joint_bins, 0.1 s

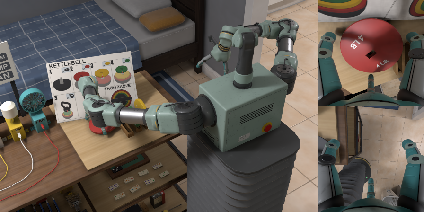R joints 92 49 -83 130 -142 112 -22, 465 -201 1049, 37 1 -93, -38 -91 -16, 142, tips 0 -84 146, 72 42 146, -73 42 146. L joints 73 44 -82 58 -117 95 -93, 586 370 866, -2 -16 -99, 22 -96 15, 142, tips 0 90 142, 78 -45 142, -78 -45 142. Torso joints 405. Base. Camera -861 787 2202, 68 -34 -65, -48 -88 -4

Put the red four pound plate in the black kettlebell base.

128 128 128 128 128 128 128 254 128 128 128 128 128 128 128 128 128 127 128 128 128 128 127 128 255 128 128 128 128 128 128 128 128 128 128 128 128 128
